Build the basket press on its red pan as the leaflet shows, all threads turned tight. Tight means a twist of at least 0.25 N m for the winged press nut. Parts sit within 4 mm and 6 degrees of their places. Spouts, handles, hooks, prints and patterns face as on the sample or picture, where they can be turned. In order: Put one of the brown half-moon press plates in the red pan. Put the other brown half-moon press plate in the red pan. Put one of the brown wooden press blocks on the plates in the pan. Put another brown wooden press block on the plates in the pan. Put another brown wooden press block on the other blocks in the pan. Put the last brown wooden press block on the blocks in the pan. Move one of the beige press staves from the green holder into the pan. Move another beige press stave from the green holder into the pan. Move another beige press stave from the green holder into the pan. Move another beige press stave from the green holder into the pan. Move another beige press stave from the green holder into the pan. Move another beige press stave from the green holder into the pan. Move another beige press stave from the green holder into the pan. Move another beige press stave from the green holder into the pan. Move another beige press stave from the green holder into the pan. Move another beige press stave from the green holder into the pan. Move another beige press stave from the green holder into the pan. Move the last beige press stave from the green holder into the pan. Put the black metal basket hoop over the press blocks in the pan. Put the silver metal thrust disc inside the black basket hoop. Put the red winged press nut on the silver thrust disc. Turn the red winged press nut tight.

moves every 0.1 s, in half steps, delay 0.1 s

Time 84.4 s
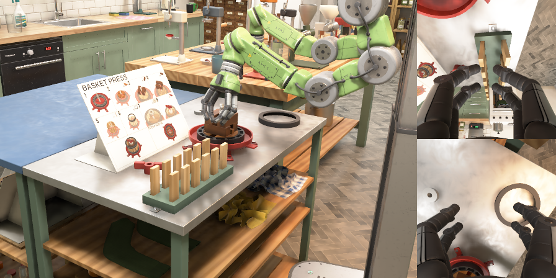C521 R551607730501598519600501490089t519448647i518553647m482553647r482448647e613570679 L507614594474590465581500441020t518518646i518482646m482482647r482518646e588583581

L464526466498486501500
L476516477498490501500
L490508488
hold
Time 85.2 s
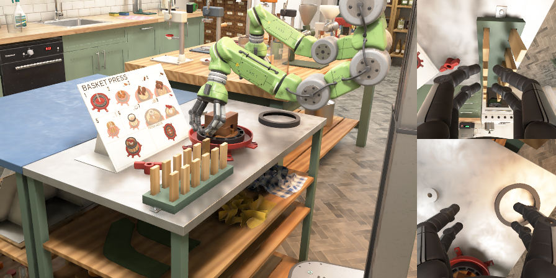C521 R552607730501598519600501490089t519448647i518553647m482553647r482448647e613570679 L501620589476589461585500447020t518518646i518482646m482482647r482518646e583585582

L500536500t500496500i500505500m500505500r500495500
L500530500t500496500m500505500
L502518499t500496500i500505500m500505500r500495500
Lt500496500i500505500m500505500r500495500
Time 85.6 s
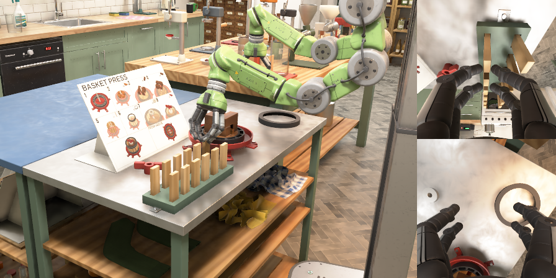C521 R551607730501598519600501490089t519448647i518553647m482553647r482448647e613570679 L501626589476589461585500447011t518514646i518487647m482487647r482513647e584587581

Lt500496500i500505500m500505500r500495500
Lt500501500i500500499m500505500r500495500
Li500500499m500505500r500495500
Lt500498499i500504499m500502499r500499499
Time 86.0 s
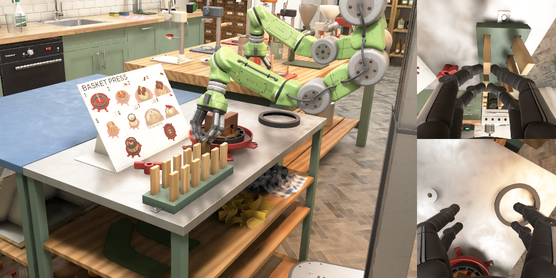C521 R552607730501598519600501490089t519448647i518553647m482553647r482448647e613570679 L501626589476589461585500447010t518513647i518487647m482492647r482508647e584587581

Lt500490497i500513496m500509495r500491495
Lt500484494i500521491m500518490r500482490
L502496499t500481491i500526486m500522487r500478487
L502486499
